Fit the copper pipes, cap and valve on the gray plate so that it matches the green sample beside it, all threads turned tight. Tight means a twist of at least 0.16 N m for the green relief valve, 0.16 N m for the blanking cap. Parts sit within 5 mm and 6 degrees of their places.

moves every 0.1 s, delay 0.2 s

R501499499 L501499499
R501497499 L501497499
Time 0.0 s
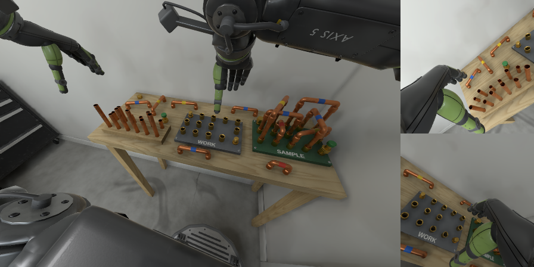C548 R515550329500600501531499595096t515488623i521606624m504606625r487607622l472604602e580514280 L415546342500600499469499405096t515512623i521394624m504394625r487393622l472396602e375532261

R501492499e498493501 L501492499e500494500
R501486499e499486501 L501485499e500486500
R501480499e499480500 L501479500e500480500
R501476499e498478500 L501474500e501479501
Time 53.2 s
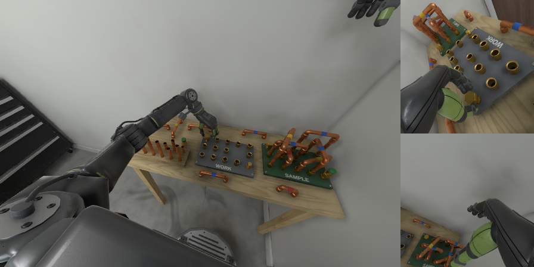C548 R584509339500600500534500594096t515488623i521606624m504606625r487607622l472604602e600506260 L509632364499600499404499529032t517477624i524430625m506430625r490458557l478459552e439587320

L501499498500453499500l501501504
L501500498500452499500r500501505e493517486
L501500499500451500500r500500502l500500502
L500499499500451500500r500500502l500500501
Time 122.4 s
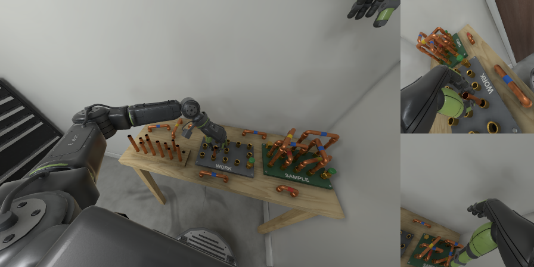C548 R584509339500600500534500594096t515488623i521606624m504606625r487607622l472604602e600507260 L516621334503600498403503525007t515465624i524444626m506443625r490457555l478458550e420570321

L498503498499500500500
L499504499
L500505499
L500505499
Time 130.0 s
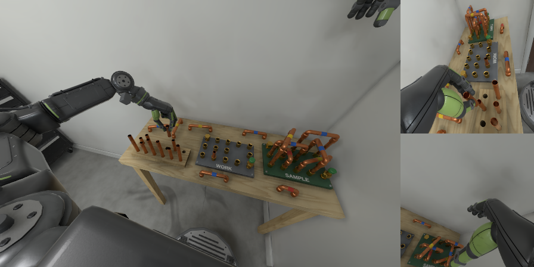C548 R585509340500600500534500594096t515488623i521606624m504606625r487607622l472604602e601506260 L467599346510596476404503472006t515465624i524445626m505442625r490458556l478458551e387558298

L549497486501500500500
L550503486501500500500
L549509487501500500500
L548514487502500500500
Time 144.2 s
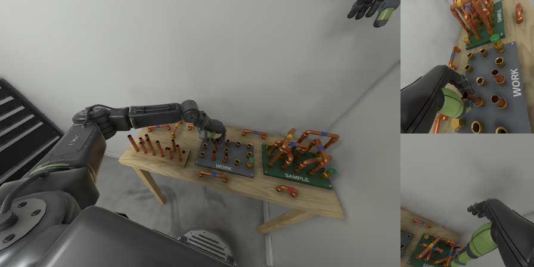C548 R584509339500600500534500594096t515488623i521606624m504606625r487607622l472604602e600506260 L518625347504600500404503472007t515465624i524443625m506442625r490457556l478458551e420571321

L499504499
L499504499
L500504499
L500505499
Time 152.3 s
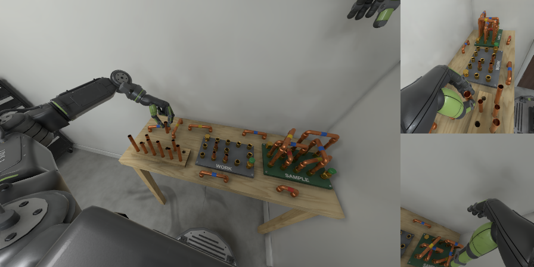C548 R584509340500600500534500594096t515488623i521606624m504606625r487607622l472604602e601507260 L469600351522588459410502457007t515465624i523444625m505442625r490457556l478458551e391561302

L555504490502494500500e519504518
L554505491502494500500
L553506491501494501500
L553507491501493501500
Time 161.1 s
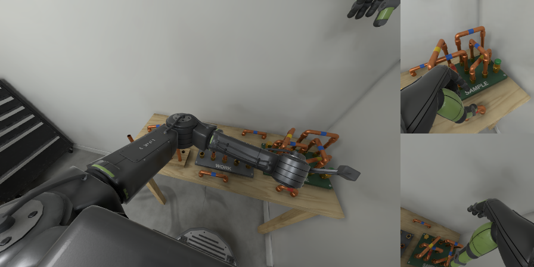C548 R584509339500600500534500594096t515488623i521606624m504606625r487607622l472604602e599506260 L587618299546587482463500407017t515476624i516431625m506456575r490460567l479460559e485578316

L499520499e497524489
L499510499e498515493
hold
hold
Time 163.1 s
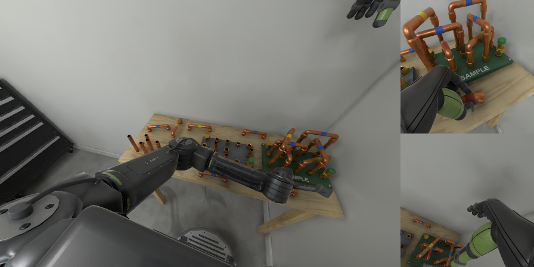C548 R584509339500600500534500594096t515488623i521606624m504606625r487607622l472604602e600507260 L588635298546587482464500407004t515468624i516442625m506456572r490460563l479460556e484592310

Lm500500497r500500497l500500498
L498497500
L496486501500501500500m500500497r500499497l500500498
L493474503500504500500e494485512
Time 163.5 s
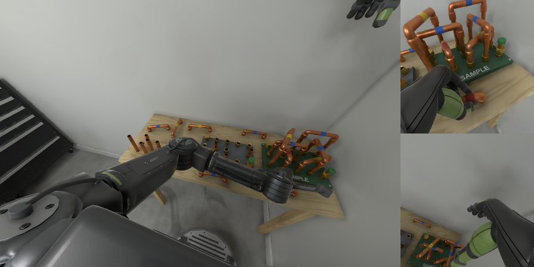C548 R584509339500600500534500594096t515488623i521606624m504606625r487607622l472604602e600507260 L587635298546587482464500407004t515468624i516442625m506455568r490460560l479460554e484592310

L483468510500509500500m500500497l500499498e480479522
L474467517500515500500t502487496m500500497r500499499e466476527
L468470521500518500500e458475527
L467475520500519499500e456475523
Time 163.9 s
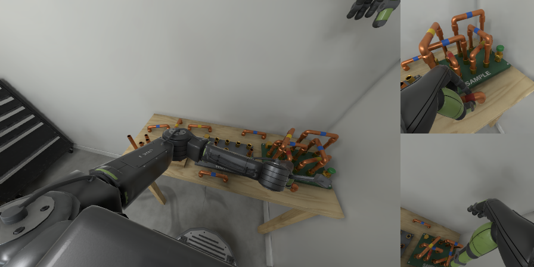C548 R584509340500600500534500594096t515488623i521606624m504606625r487607622l472604602e599507260 L581623302543587476452499412004t515468624i516442625m506455564r490459557l478459552e475584318

L468480520499519500500r499499499
L469482520499519500500
L469485520500519500500
L468487520500519500500
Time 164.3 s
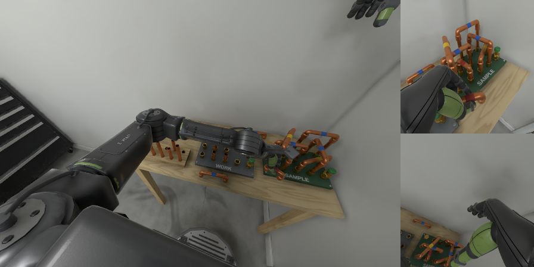C548 R584509339500600500534500594096t515488623i521606624m504606625r487607622l472604602e600506260 L567614311535587464429499429004t515468624i516442625m506455563r490458556l478458551e457573326

L468488520500519500500
L468489520500519500500
L469490520500519500500
L469491519500519500500
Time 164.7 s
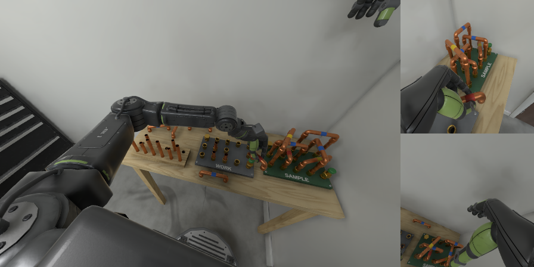C548 R584509339500600500534500594096t515488623i521606624m504606625r487607622l472604602e600506260 L555610319525587457414499449004t515468624i516442625m506455563r490458556l478458551e446567328

L469493518500520500500
L469494518500520500500
L469496518500520500500
L469497518500519500500
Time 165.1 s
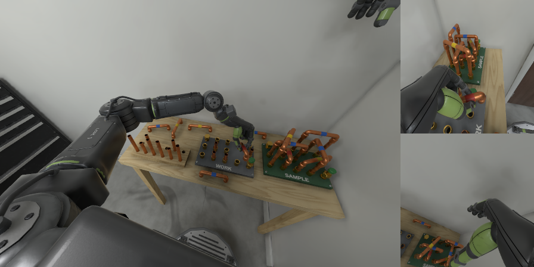C548 R584509339500600500534500594096t515488623i521606624m504606625r487607622l472604602e600506260 L541606327512586451403500475004t515468624i516442625m506455563r490458556l478458551e438567327

L470499518500519500500e506499501
L470503518500519500500e509497502
L472509516500518500500
L475514514500516500500
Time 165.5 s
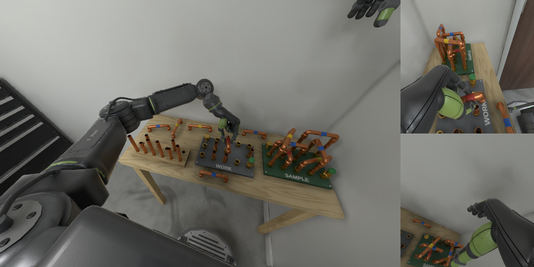C548 R584509339500600500534500594096t515488623i521606624m504606625r487607622l472604602e600507260 L527606336498586449400500504004t515468624i516442625m506455563r490458556l478458551e438569326

L484516509500511500500
L492517504501505500500
L497510501501502501500t503486496i502511496r500499499
hold
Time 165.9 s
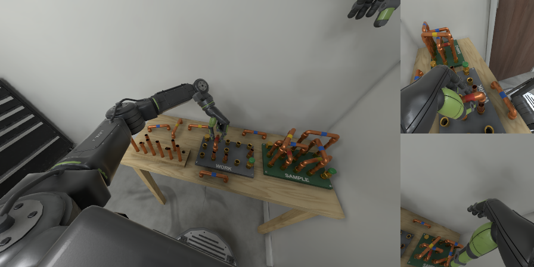C548 R584509339500600500534500594096t515488623i521606624m504606625r487607622l472604602e600506260 L517613341489586450403501524004t515468624i516442625m506455563r490458556l478458551e442571326

hold
L499499499
hold
L500501499500500501500
L501502498501499502500
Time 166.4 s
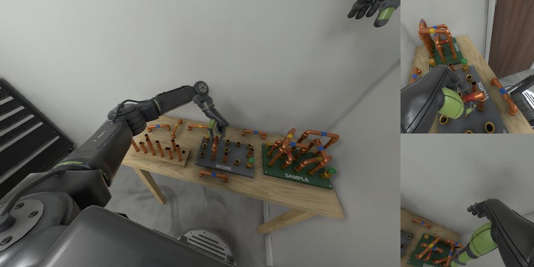C548 R584509339500600500534500594096t515488623i521606624m504606625r487607622l472604602e600506260 L517614342488586451403500524004t516468624i516441625m506455563r490457556l478458551e442571326

L501502498501499502500
L500503499
L499504499
L499504499
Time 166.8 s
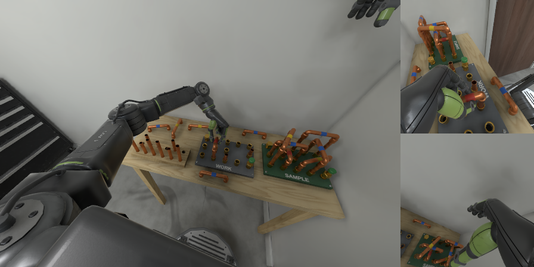C548 R584509339500600500534500594096t515488623i521606624m504606625r487607622l472604602e600506260 L517616342486586451403498524004t516468624i516441625m506455563r490457556l478458551e443571326

L499503499
L500503499
L500504499
L500504498
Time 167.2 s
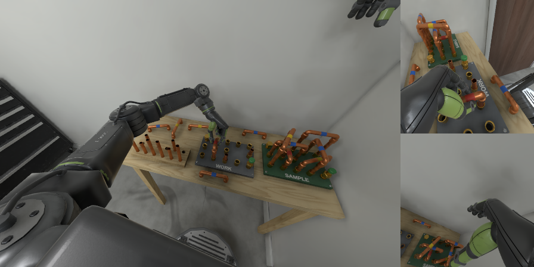C548 R584509339500600500534500594096t515488623i521606624m504606625r487607622l472604602e600506260 L517618342486586451403497523004t516468624i516441625m506455563r490457556l478458551e443572326

L500503498
L500503499
hold
hold
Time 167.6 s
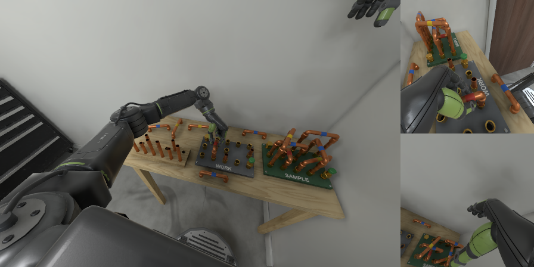C548 R584509339500600500534500594096t515488623i521606624m504606625r487607622l472604602e600506260 L517620341486586451403497523004t516468624i516441625m506455563r490457556l478458551e443573326

hold
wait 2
Lt501493498i501506498
Lt499500500i500501500
Lt500502500i500498500
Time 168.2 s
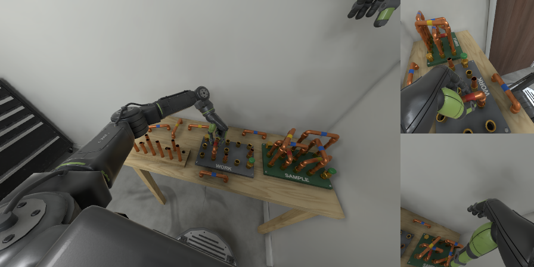C548 R584509339500600500534500594096t515488623i521606624m504606625r487607622l472604602e600506260 L517620342486586451403497523004t516468624i516441625m506455563r490457556l478458551e444574326

L499498499t500504500i499496500
L499489499t500508500i499491500m500500502r500501502l500501502
L498479499t499507500i499491500m500501505r500503503l500501504
L493478504503500499500t499503500i499495500m500501504r500502506l500501503
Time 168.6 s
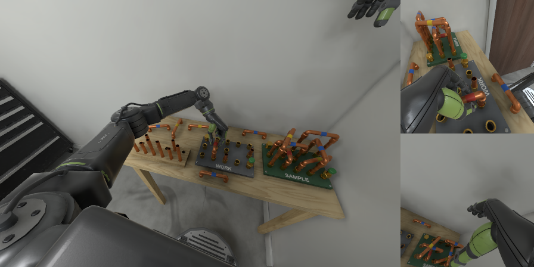C548 R584509339500600500534500594096t515488623i521606624m504606625r487607622l472604602e600506260 L517620342486586451403497523008t516470624i516439626m506455563r490457556l478458551e443574326

L485482511506500498500m500501507r500501504l501501505
L474490519510501497500m500500505e481489500
L466498525514501496500m500500505r500500502l501501504e474490498
L462504528515500496500r500500502l500500502
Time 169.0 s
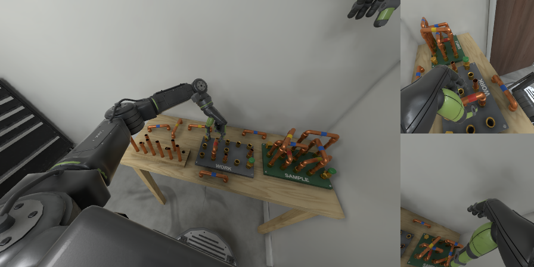C548 R584509339500600500534500594096t515488623i521606624m504606625r487607622l472604602e600506260 L513612345488589457403498524017t515476624i515431626m506457570r490460562l478460556e437568326

L462507529515500496500r500500502
L463509529515501496500r500500502l500500501
L463511528516501496500r500500502
L463513528516500495500r500500502
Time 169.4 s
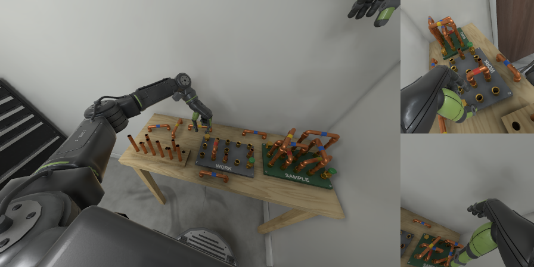C548 R584509339500600500534500594096t515488623i521606624m504606625r487607622l472604602e600506260 L499614357493597476403499524017t515476624i515431626m506457573r490460564l478461559e428567324

L464513527515500495500e480504491
L464515527515500496500e483503492
L465516527515501496500e486505492
L468516524514500497500
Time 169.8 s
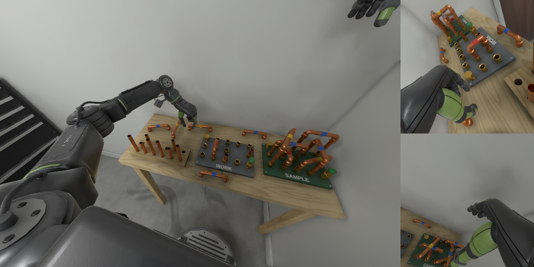C548 R584509339500600500534500594096t515488623i521606624m504606625r487607622l472604602e600506260 L481621373501600502403500524017t515476624i515431626m506457573r490460566l478461560e415569319

L472514521512500497500
L480512515509500498500
L488509509505500499500
L495504503503500499500
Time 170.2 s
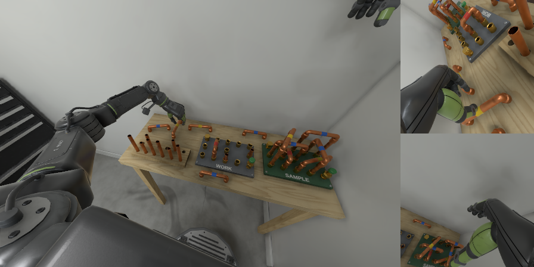C548 R584509339500600500534500594096t515488623i521606624m504606625r487607622l472604602e600506260 L469627383505598519403500525017t515476624i515431626m506457573r490460566l478461560e411572316

hold
hold
L501498499
hold
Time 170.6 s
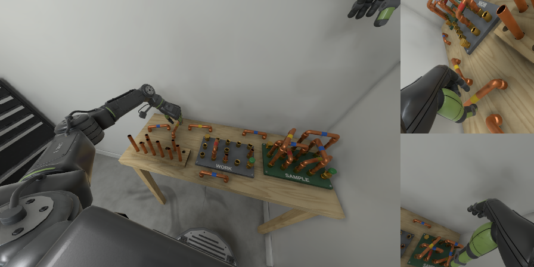C548 R584509339500600500534500594096t515488623i521606624m504606625r487607622l472604602e600506260 L465630386507597524403501524017t515476624i515431626m506457573r490460566l478461560e411573315

L501500499t499495500i500506500
L502505498
L502510498t500496500i501506500
L501510499t501496500i501507500
L501508499t500496500
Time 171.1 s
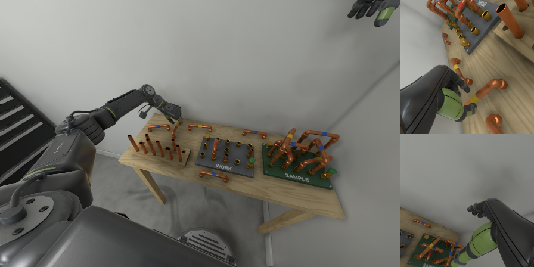C548 R584509339500600500534500594096t515488623i521606624m504606625r487607622l472604602e600506260 L466632386507597524403501525010t515471624i515435626m506457574r490460566l478461560e411574316

Lt500496500i500506500
Lt500499500i500503499
Lt501494498i501508497m500500499r500500499l501500499
Lt501488496i502512495m500500497r500500497l501500497
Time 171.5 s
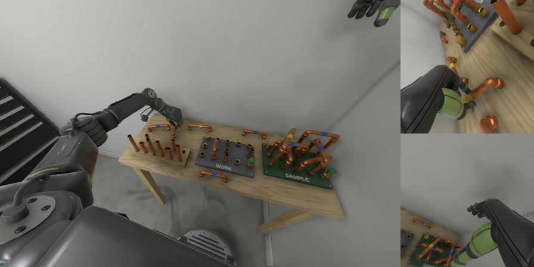C548 R584509339500600500534500594096t515488623i521606624m504606625r487607622l472604602e600506260 L466635386507597524403501524005t515469625i516440626m506457574r490460566l478461560e412576316

Lt502485495i503514495
Li502513495m500500497r500500497l501500497
Lm500500497r500500497l501500497
Li502514495m500500497
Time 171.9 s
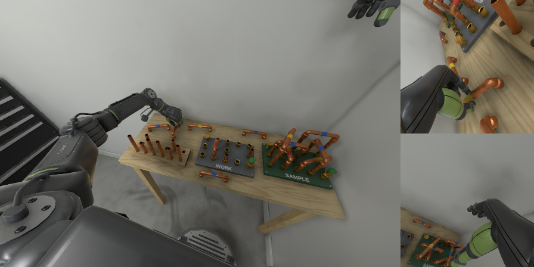C548 R584509339500600500534500594096t515488623i521606624m504606625r487607622l472604602e600506260 L466635386507597524403501524004t515468624i516442625m506457571r490460564l479461557e412576316

Lm500500497r500500497l500500498
hold
Lm500500497r500499497l500500498
hold
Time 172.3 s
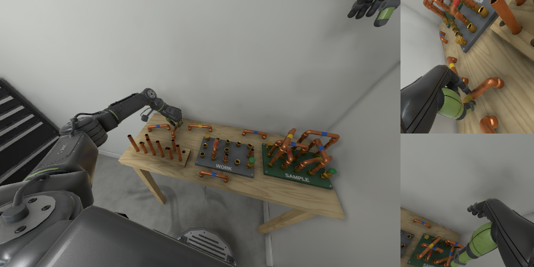C548 R584509339500600500534500594096t515488623i521606624m504606625r487607622l472604602e600506260 L466635386507597524403501524004t515468624i516442625m506456568r490460560l479461554e412576316

Lm500500497r500499498l500499498
hold
L501498498
L502498498m500499499r499499499l500499499
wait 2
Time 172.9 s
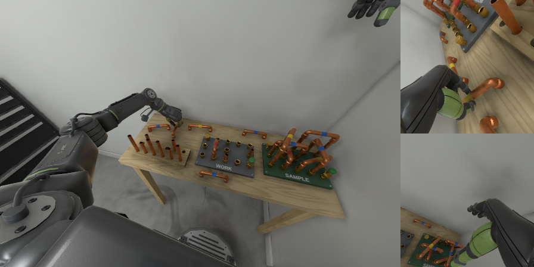C548 R584509339500600500534500594096t515488623i521606624m504606625r487607622l472604602e600506260 L466635386507597524403501524004t515468624i516442625m507456564r490459557l478460552e412576315

Lr500498499l500499500
hold
L501492498500501501500
L503481497
L510471492500504500500
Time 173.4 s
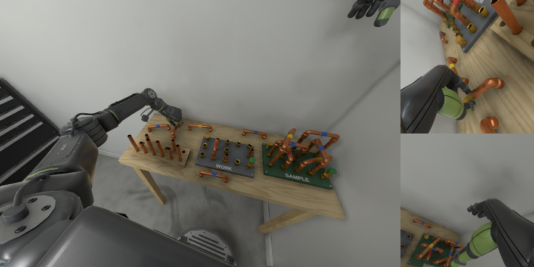C548 R584509339500600500534500594096t515488623i521606624m504606625r487607622l472604602e600506260 L466635386506597524403500525004t515468624i516442625m507455563r490457556l478458551e412576315

L520467484500508500500e500487504
L529467478500512500500e503486505
L535472475500514500500
L538477473500515500500
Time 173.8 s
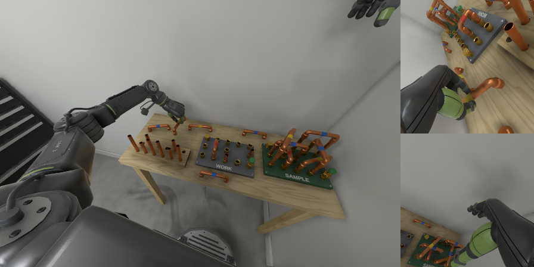C548 R584509339500600500534500594096t515488623i521606624m504606625r487607622l472604602e601506260 L474622380509597523407500536004t515468624i516442625m507455563r490457556l478458551e411570317

L539479472500516500500
L539481472500517500500
L539483471500517500500
L540485471499516500500e526497511
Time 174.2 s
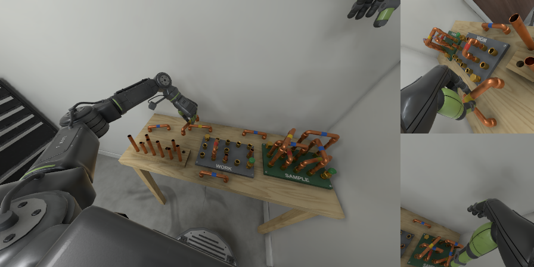C548 R584509339500600500534500594096t515488623i521606624m504606625r487607622l472604602e600506260 L489614370514597521416500555004t515468624i516442625m507455563r490457556l478458551e415569319

L541487471499516500500e528494511
L541489470500517500500
L541491470500517500500
L541493471500517500500
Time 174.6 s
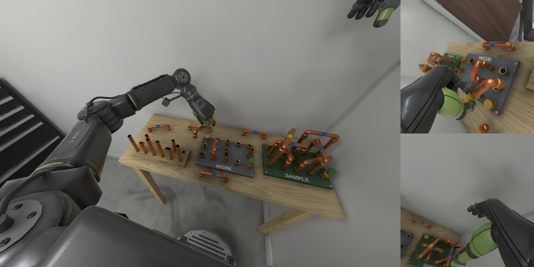C548 R584509339500600500534500594096t515488623i521606624m504606625r487607622l472604602e600506260 L507608358518597516433500574004t515468624i516442625m507455563r490457556l478458551e425567324

L541494471500517500500
L541497471500517499500e542497505
L540501471500517499500
L537506472500516500500
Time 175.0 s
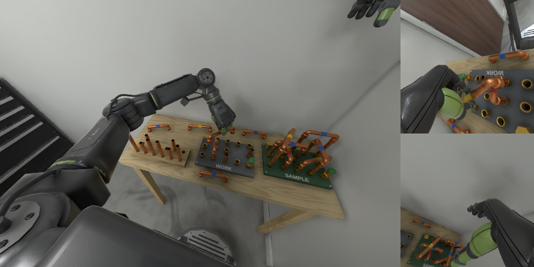C548 R584509339500600500534500594096t515488623i521606624m504606625r487607622l472604602e600506260 L526606345522597511454500589004t515468624i516442625m507455563r490457556l478458551e441567327

L533512476500514500500
L523516483500510500500
L511517490500505500500
L503512496500502499500
